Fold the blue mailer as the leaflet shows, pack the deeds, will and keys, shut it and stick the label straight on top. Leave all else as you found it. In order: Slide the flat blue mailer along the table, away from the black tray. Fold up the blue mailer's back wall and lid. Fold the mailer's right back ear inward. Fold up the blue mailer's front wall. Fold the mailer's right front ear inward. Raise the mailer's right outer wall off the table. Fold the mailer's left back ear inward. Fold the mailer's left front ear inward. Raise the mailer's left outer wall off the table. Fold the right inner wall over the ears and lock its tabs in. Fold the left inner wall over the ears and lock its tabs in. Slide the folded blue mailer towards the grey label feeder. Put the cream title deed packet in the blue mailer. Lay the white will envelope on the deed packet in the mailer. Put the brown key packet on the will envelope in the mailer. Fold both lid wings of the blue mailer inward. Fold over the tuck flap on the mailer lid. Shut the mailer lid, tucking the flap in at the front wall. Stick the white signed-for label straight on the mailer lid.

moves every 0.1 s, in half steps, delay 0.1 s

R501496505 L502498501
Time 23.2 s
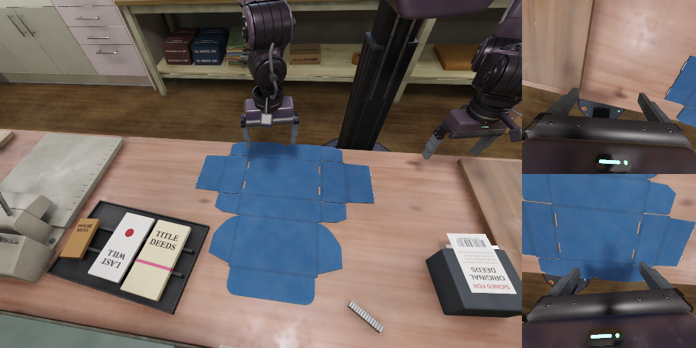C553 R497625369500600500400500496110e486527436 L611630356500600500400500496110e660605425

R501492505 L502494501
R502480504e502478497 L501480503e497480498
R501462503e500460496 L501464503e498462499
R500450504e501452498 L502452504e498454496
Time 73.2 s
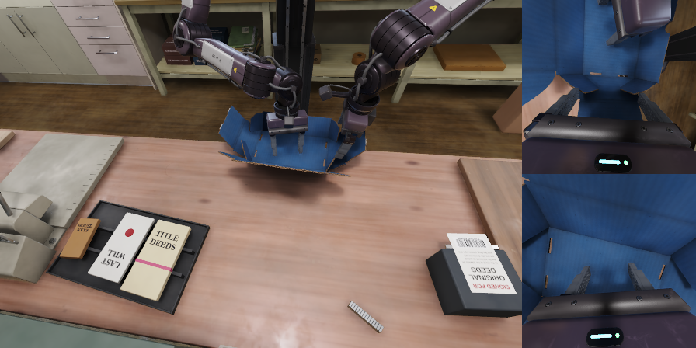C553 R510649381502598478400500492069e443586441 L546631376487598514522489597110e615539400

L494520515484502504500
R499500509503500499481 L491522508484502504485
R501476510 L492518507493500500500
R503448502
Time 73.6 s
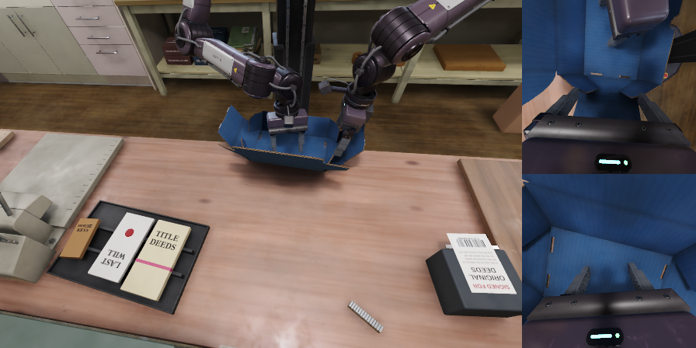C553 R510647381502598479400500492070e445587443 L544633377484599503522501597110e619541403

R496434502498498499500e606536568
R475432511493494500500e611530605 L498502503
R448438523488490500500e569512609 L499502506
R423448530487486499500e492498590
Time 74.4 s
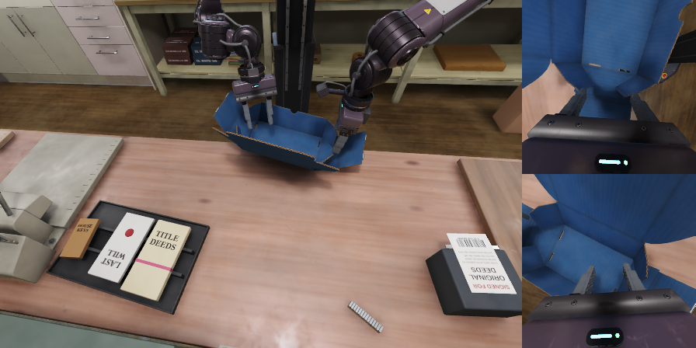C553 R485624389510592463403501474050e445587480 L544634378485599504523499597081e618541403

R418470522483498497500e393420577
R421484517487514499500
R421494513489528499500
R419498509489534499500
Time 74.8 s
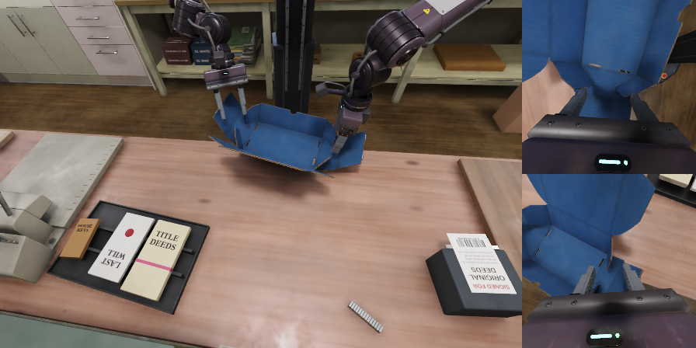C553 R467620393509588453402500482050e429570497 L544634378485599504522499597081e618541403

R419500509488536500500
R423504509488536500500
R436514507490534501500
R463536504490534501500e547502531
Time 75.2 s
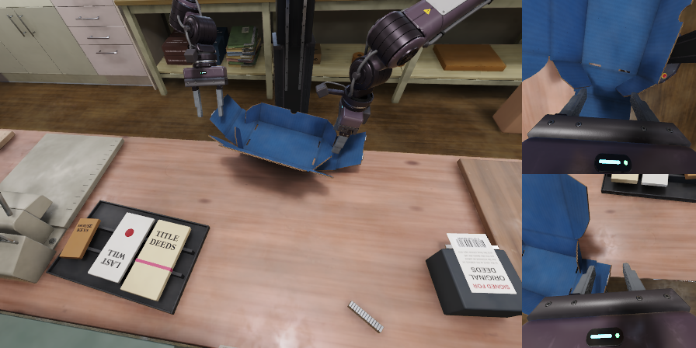C553 R451621394496584446400500508050e431561509 L544634378485599504522499597081e618541403

R486552504493530500500e551520515
R499538506496518502500e527516502
Re506506497
hold
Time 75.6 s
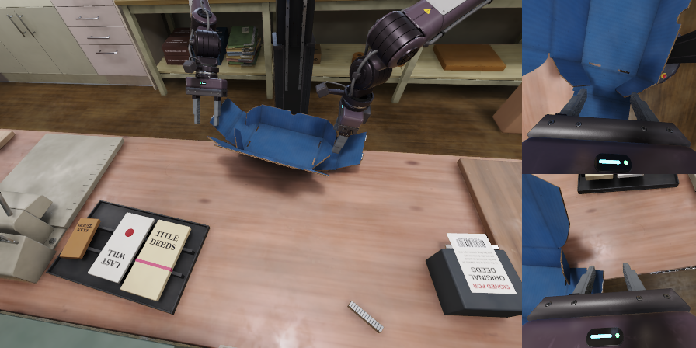C553 R449629395487582444403500522050e437563512 L544634378485599504522499597081e618541403

hold
hold
hold
hold
hold
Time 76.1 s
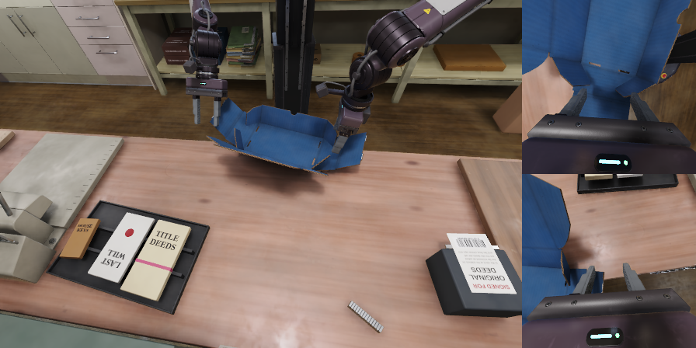C553 R449629395487582444403500522050e437563512 L544634378485599504522499597081e618541403

hold
L499476502497502501500
L496454502
Re466490487 L497462501
R500498504e430476474 L499486502
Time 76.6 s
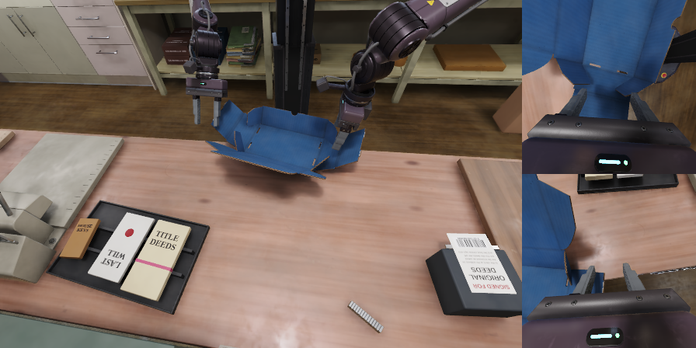C553 R449629395487582444403500523050e434562511 L543628378484599503523500597081e619539402

Re421470464
Re424468459
Re428466452
Re433466448
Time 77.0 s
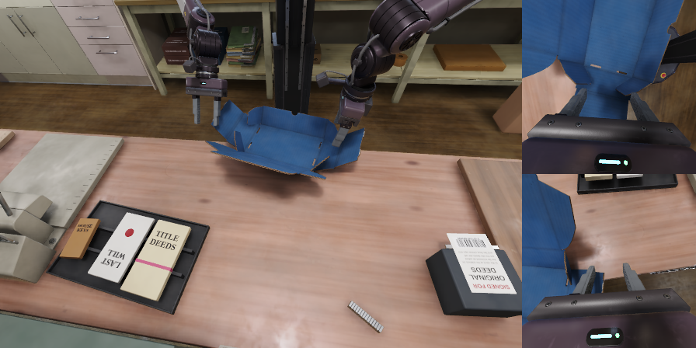C553 R449629395487582444403500522050e417554502 L543628378485599504523500597081e619539402

Re437464445
Re443464442
Re450462439
Re454462435
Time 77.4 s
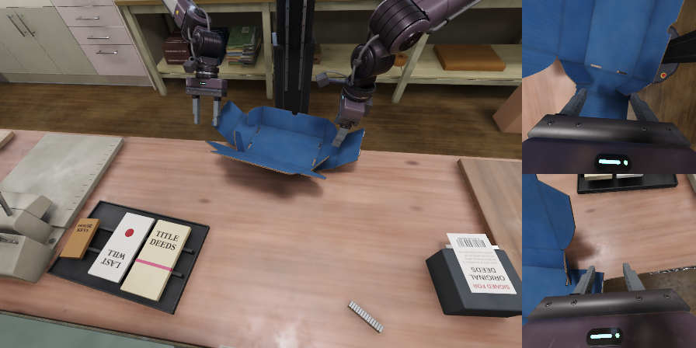C553 R449629395487582444403500522050e405546489 L543628378485599503523500597081e619539402

Re459462435
Re466464434
Re472464433
Re477466439
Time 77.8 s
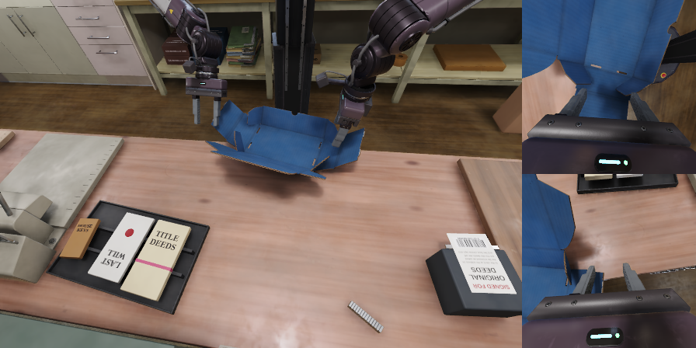C553 R449629395487582444403500522050e397537474 L543628378485599504523500597081e619539402

Re484472447
Re491480456
Re494484462
Re497490473
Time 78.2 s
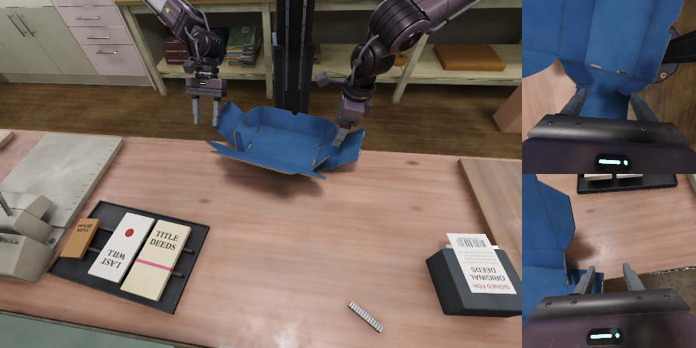C553 R449629395487582444403500522050e394531464 L543628377485599503523500597081e619539402

Re498490480
Re498492483
Re499494486
hold
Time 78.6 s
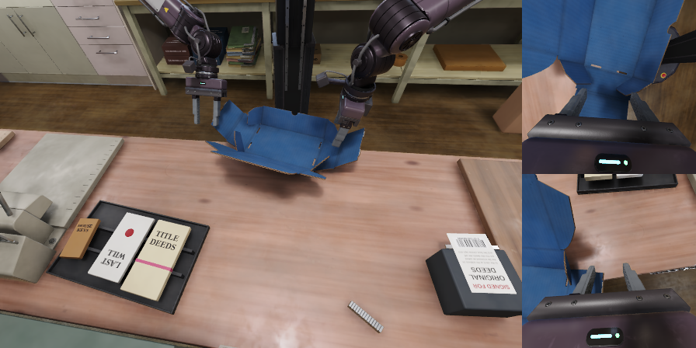C553 R448629395487582444403500522050e394529460 L543628378485599503523500597081e619539402

Re500496488
hold
R502498501e499494490
Re499494490
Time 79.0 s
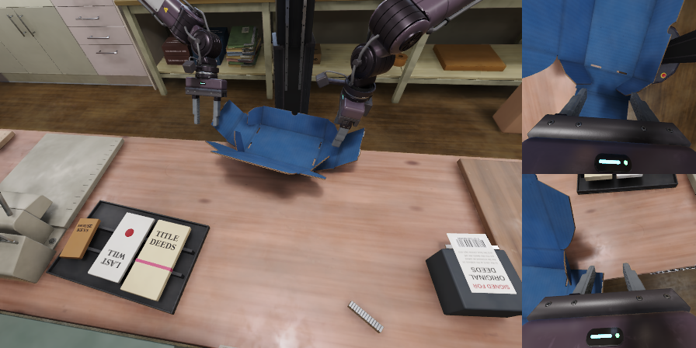C553 R449629395487582444403500522050e394528458 L543628378485599504523500597081e619539402

hold
hold
Re501500491
hold
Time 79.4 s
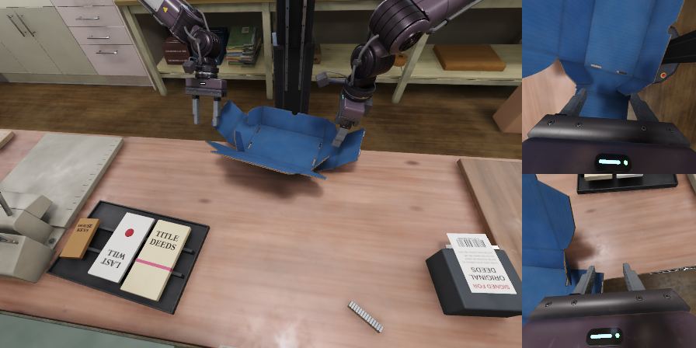C553 R449629395487582444403500522050e393527456 L543628378485599504523500597081e619539402

R503496499 L502498501500500500525
R503482502506500497500 L495492501501504503500
R505460499512498495500 L485484503501508505500
R503450499515496497500 L481478501500510507500
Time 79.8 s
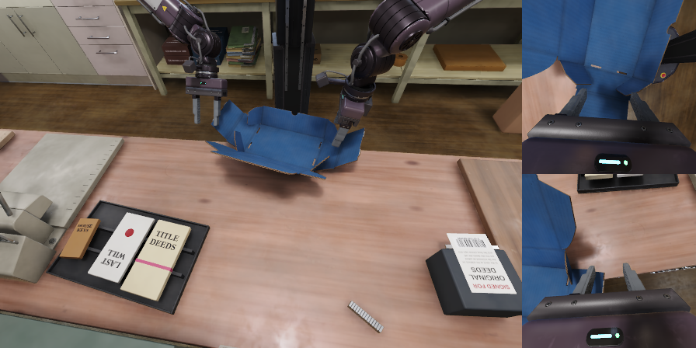C553 R449626394489584446402501522050e393521456 L542627378483599504525500597081e619538402

R509452501516496496500 L484480500500510507500
R532458500518494497500 L490490501
R558468499517490498500e509574457
R580484497512488500500
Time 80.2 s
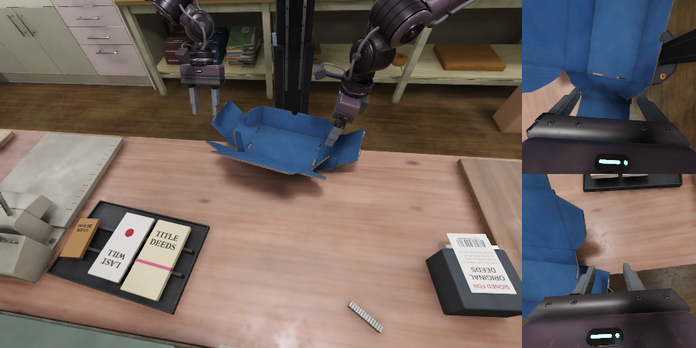C553 R454616394493590457402501518050e393525452 L539624377480598506530501595106e618538401

R595496495507486500500
R602504491507488500500e562616392
R597508488506490501500e572582378
R582514485504496500500e572526375
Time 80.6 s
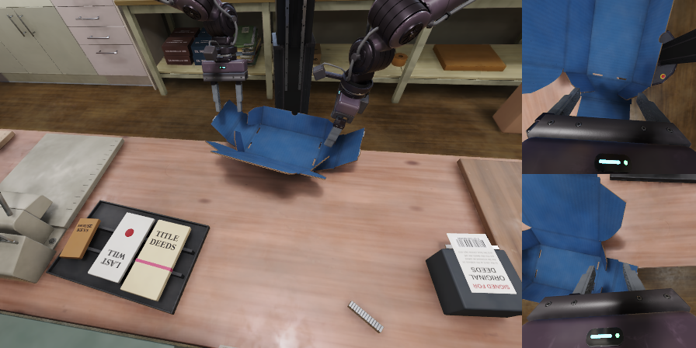C553 R474616392498592462400501509050e405547430 L539624377480598506530501595106e618538401

R567518483e565494390 L502498504
R547516486502504501500e548498428
R522508494
hold
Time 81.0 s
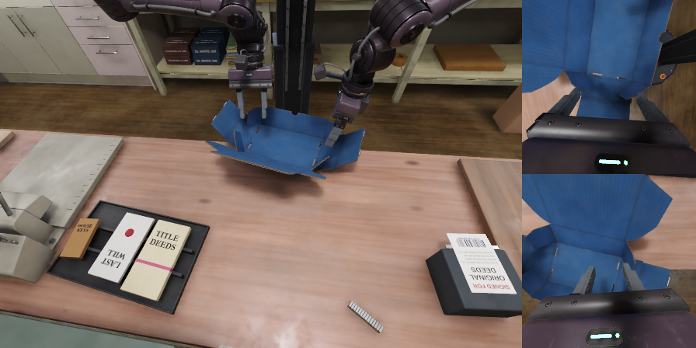C553 R487620388497593464400501509050e416547414 L539624377480598506530501595106e618538402

hold
hold
hold
hold
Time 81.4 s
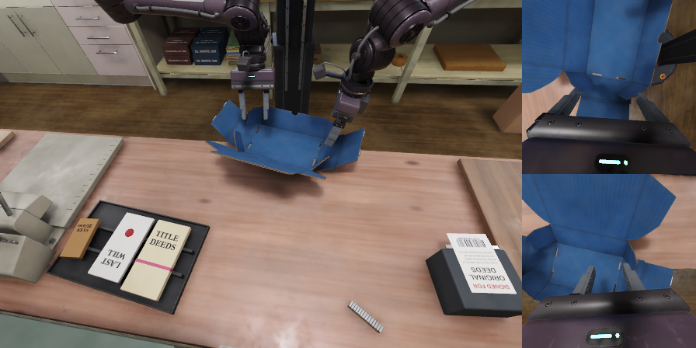C553 R487620388497593464400501509050e416547414 L539624378480598506530501595106e618538402

hold
hold
L502498504
hold
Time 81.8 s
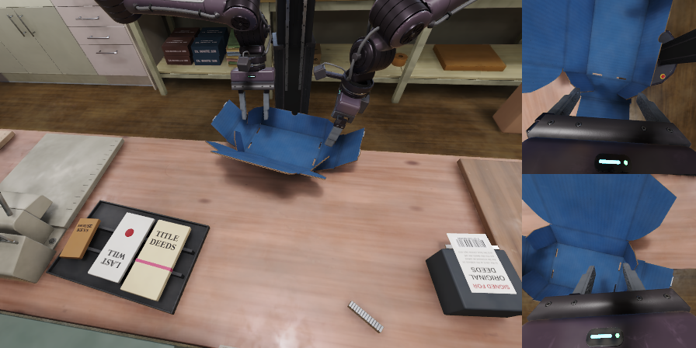C553 R487620388497593464400501509050e416547414 L539624377480598506530501595106e618538402

hold
hold
R521520496493488500530
R542544487486480501500
R547554483484482500500
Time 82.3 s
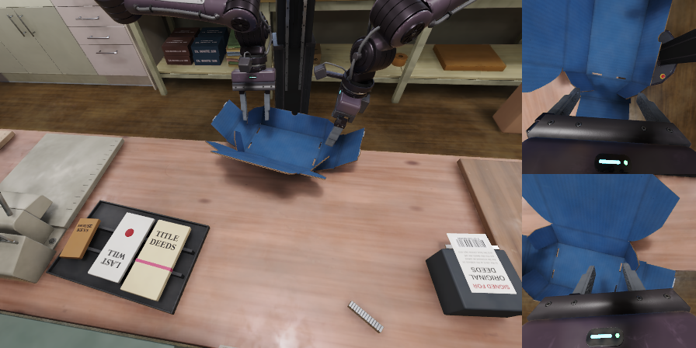C553 R489622388499592462400501506050e416548415 L539624377480598506530501595106e618538402

R547556483487488499500
R543560481493500500500
R542566478500512500500e554538474
R533570475503516499500e556534475
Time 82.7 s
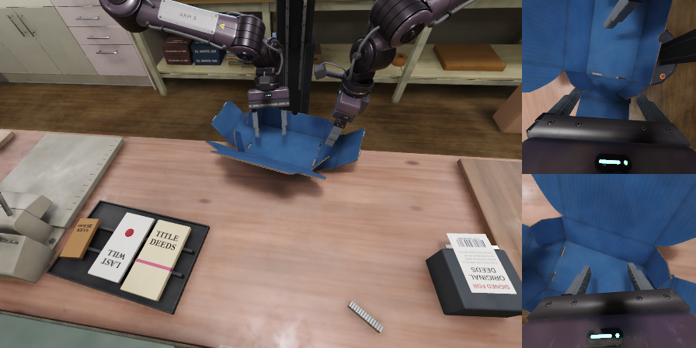C553 R499636383500589454400500500080e424556413 L539624378480598506530501595106e618538402

R520566470504516500500e543524481 L501498498500498500505
R507538463 L500498488498494499500
R502510457 L496500479498490499500
R499498453 L494500474501488498500
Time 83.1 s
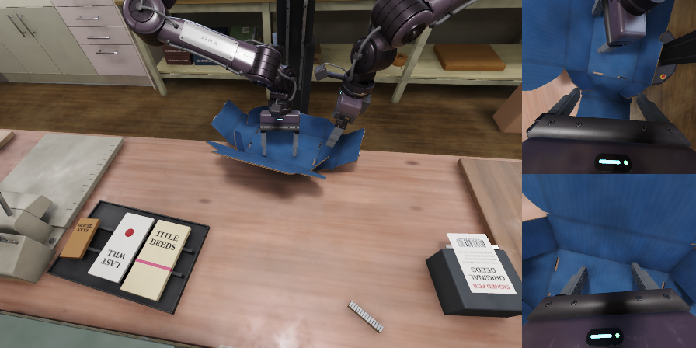C553 R503648375496590457400500509080e431559410 L539624375480598505527501596110e618538401

R500498452 L494500471501488498500
R500498452 L496500470499486497500
R500498452500498500500e511488481 L497500473499486497500
R500498452e514488480 L497498473499488497500
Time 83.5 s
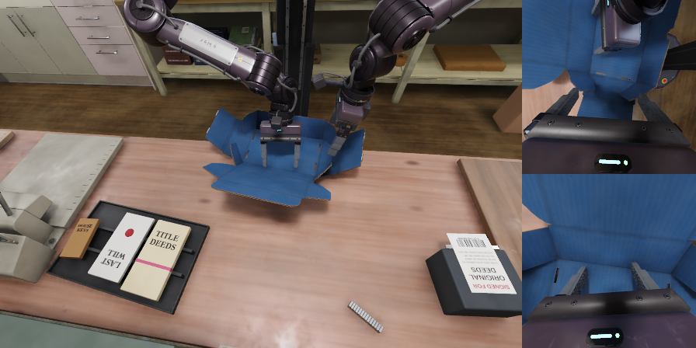C553 R503648364496590457400500508080e433558407 L538624369482598503517500598110e614538399

R499498458500496500490e511490485 L496498475499488497500
R494498490503484499500e491484495 L497498485
R492496523504472500500e473478503
R489494540504468500500e466476508
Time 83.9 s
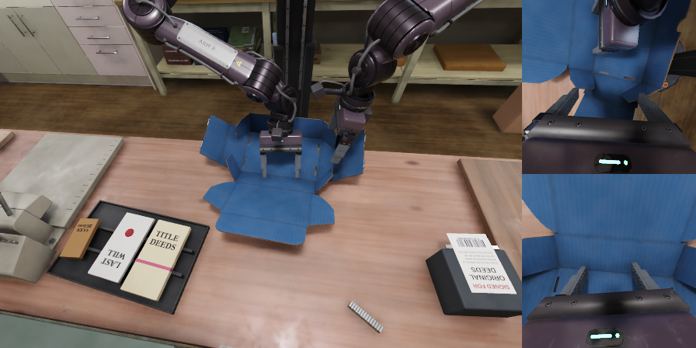C553 R503648358500591458400500500080e431554406 L538624364483599502511500599110e611538398

R489492540504466500500
R489496535506466501500
R491502532506470501500
R495516525503482499500
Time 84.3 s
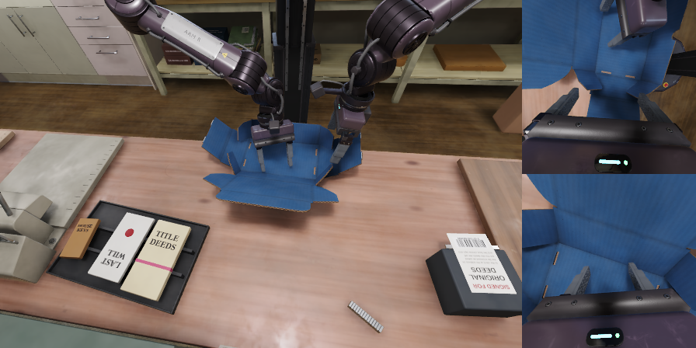C553 R500647366510592463403500474070e424550409 L537624364483599502511500599110e612538398

R498524515
R500518512
hold
hold
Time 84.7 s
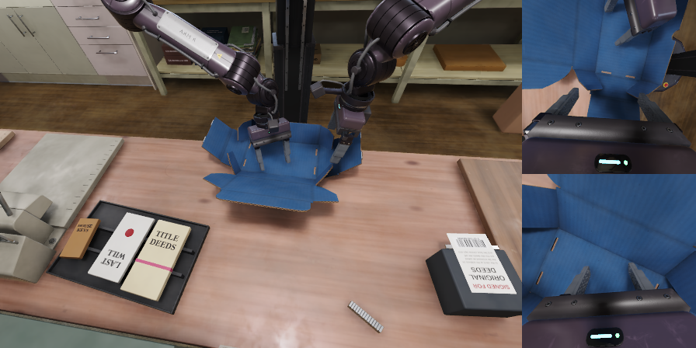C553 R500649368512592463405500469070e423550410 L537624364483599502511500599110e611538398

hold
L492510493506502501500
L486520485511506501500
R499514506504500500500 L482524483513510501500
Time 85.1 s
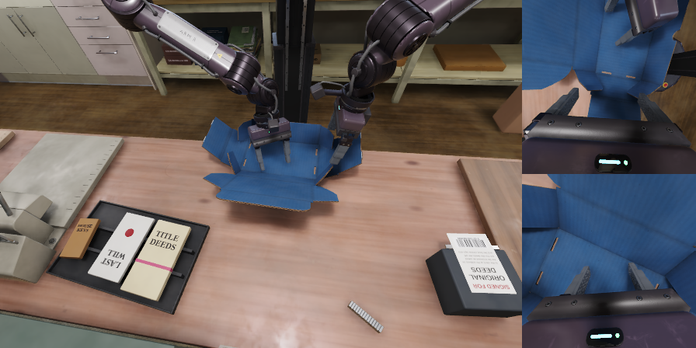C553 R500649368512592463405500469070e423550410 L536626363482598505512497599110e607539396

L484524484512508500500
L490528490512506500500
L497530498510506499500
L502516513503506499500
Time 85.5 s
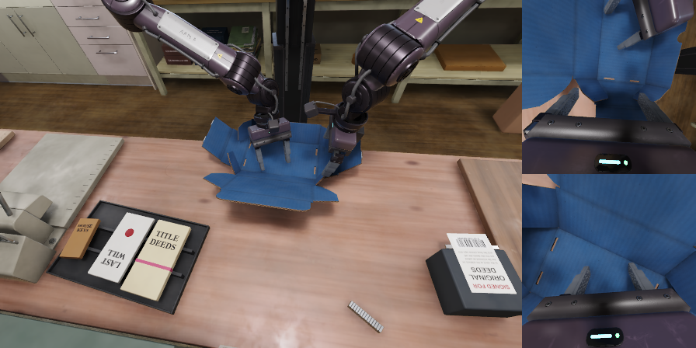C553 R500649368512592464405500469070e423550409 L533632360483597516518488598110e597540394

L506500526497508501500
L509494537497510501500e527494506
L507496543497514501500
L507500543497516501500
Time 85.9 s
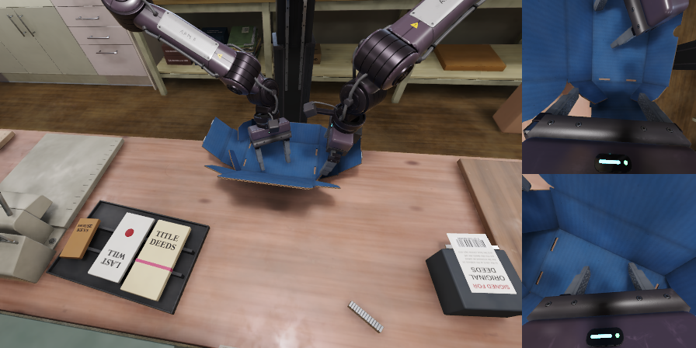C553 R500649368512592464405500469070e423550409 L534632365484598515525490596110e603540395

L508506539497514501500
L506510526492508502500
L502512513488502505492
L497508501492496502500
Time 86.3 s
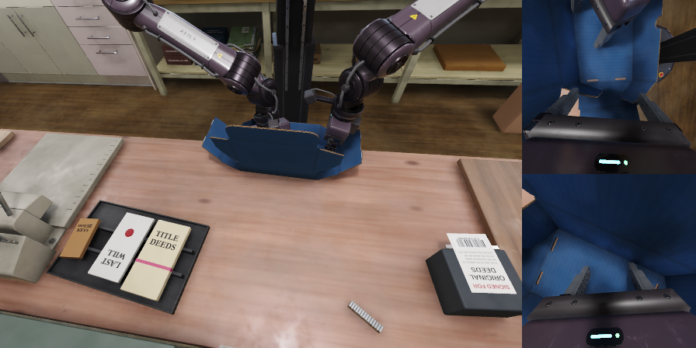C553 R500649368512592464405500469070e423550409 L535633371483598510532496595110e609541398

L492504493497492501486
L487504490500486500500
L486504492499480502500
L491504495
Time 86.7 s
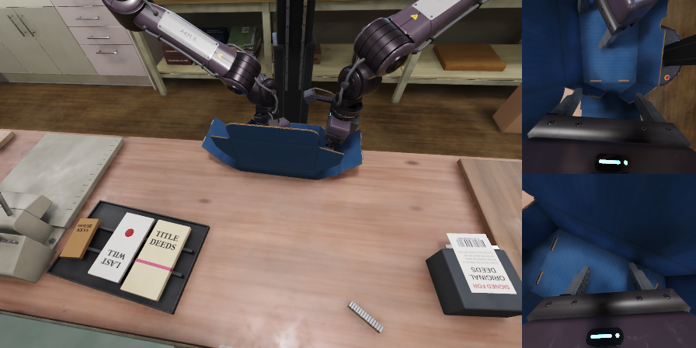C553 R500649368512592464405500469070e423550409 L534633369482598506525499597096e608542398

hold
L498506503500498500500
hold
hold
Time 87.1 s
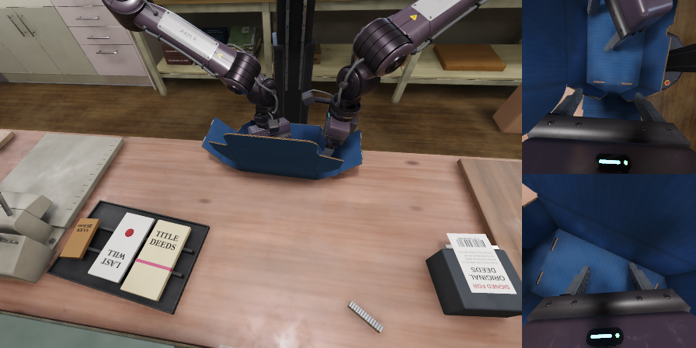C553 R500649368512592464405500469070e423550409 L533633369481598505521499598096e608542398

hold
R499470506503500499480e493486496
R495428509e480468498
R473414510497504498500
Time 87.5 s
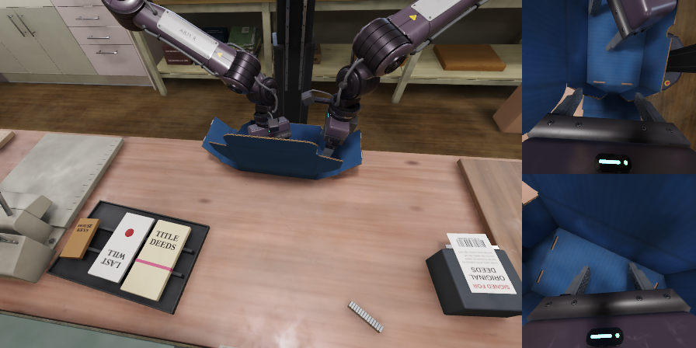C553 R499647369512593465405500469070e422549409 L533633369481598505521499598096e608542398

R447432525494506499500
R425452535491508499500
R413462540491510499500
R408468544492510498500
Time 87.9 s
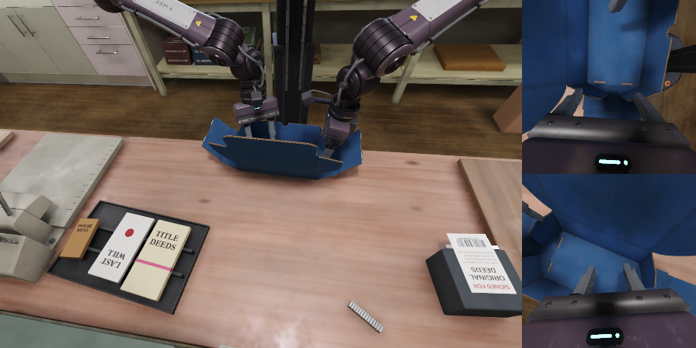C553 R487630375511591460404500474050e406538423 L533633368481598504521500598096e608542398

R407468541490510497500
R406472536489512499500
R403480528491516499500
R400490518492522498500
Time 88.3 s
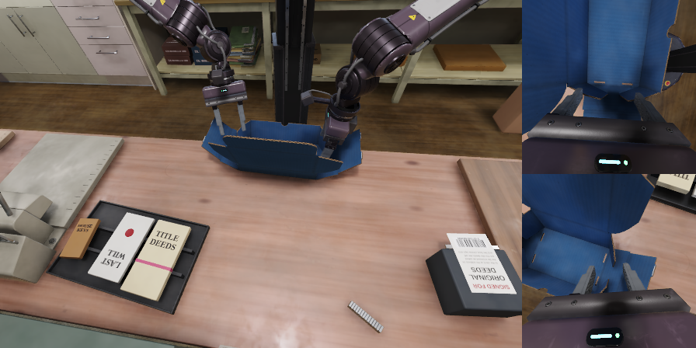C553 R465624383509588453402500482050e394526447 L532633369481598504521500598096e608542398

R395498511491526499500
R396504509493526500500
R407510509493526500500
R442534504493530500500
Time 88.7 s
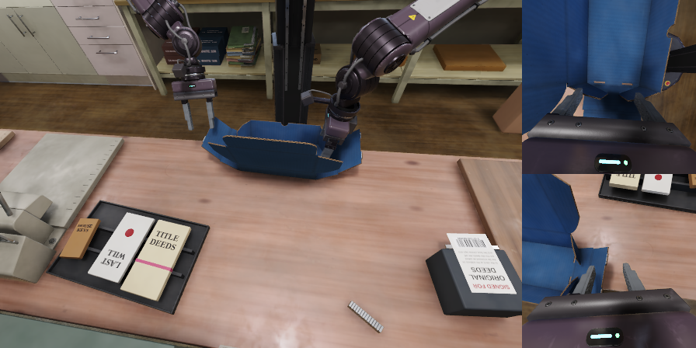C553 R442624385500585447400501501050e393517461 L532633369481598504521500598096e608542398

R478556501492532502500
R497542501495522501500
R502514504
R502500504
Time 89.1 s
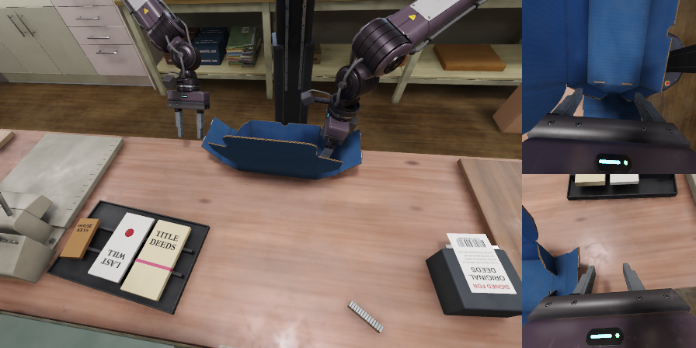C553 R437632385489582444402501519050e393522455 L532633368481598504521500598096e608542398

hold
hold
R542478492499498502500
R583458483 L502506504500500500478
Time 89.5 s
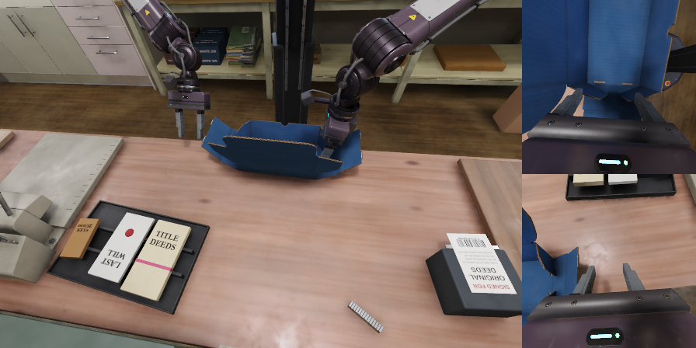C553 R437632385489582444402500520050e393523454 L532633369481598504521500598096e608542398

R599452481 L501508505501498498500
R592456484e513528441 L498510508499498497462
R556472491e508514454 L494512510499498497500
L493516512499498497460
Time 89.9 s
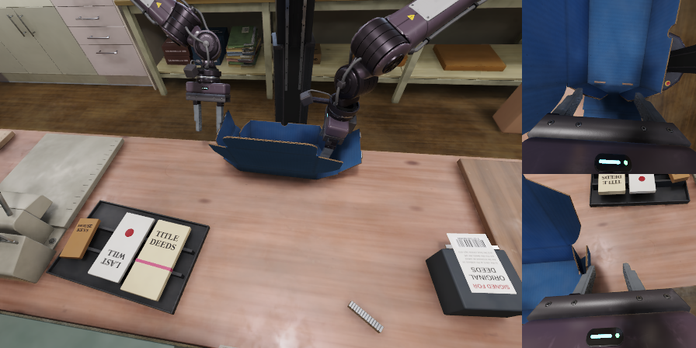C553 R457622381489582443402500518050e395528444 L532633369482598503520500598096e607542397

L495518513500498496460
L497518510502498497469
L496514507
L498512508
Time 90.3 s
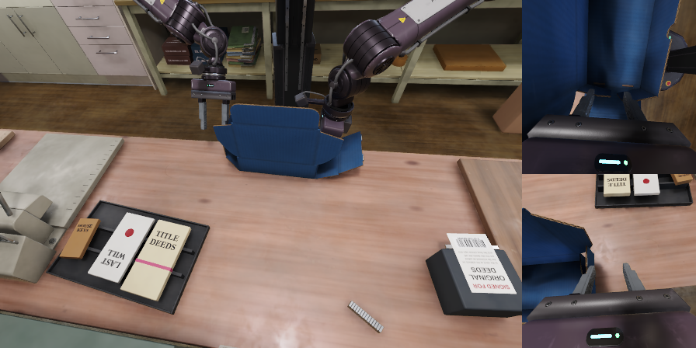C553 R457622381489582444402500519050e395528444 L530635370484599502519501598044e605543397

L493512508
L489512507
L491512508
hold
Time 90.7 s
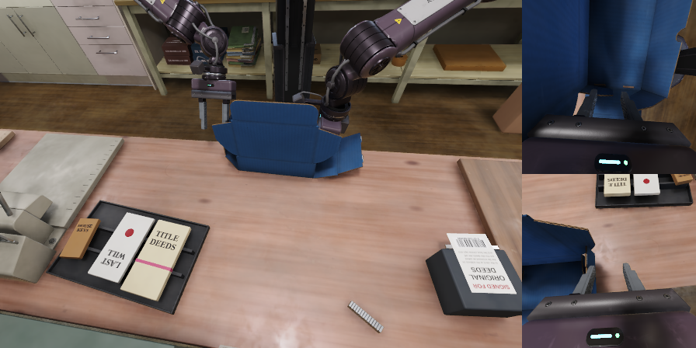C553 R458622381489582444402500519050e395528444 L529635370484599502519501598043e604544397

hold
hold
L499506502502500501509
R502498501 L498504499502498504524
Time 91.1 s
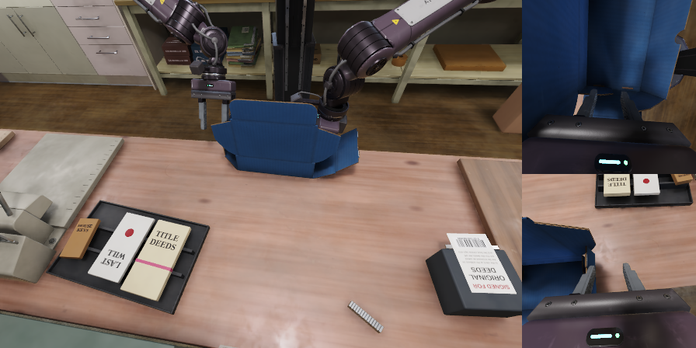C553 R457622381489582444402500519050e395528444 L528635370484599502519501598043e604544397

L500502504508498502500
L503502511512500500538
L505502515513500498500
L506502517511500497524
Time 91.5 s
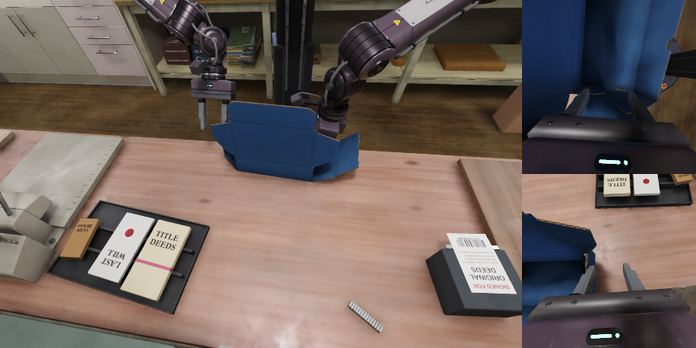C553 R457622381489582444402500519050e395528444 L528634371483598508518495598081e603544396

L507502520511502497500
L509502521511504497515
L510502522510506499500
L511502520508508498500
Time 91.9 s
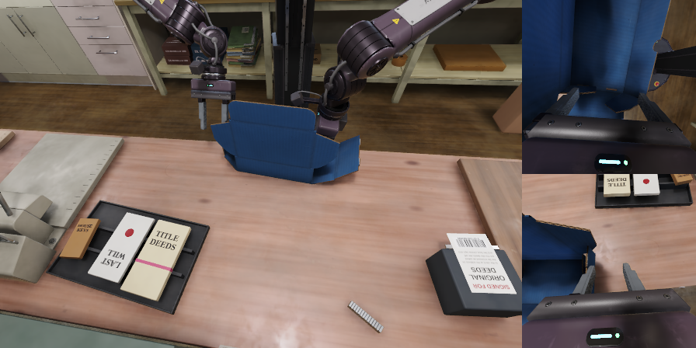C553 R457622381489582444402500519050e395528444 L529634374485598512520491598110e602543396

L510502522508510498500
L511502520505512499493
L510506515497508501500
L506510510492504502485
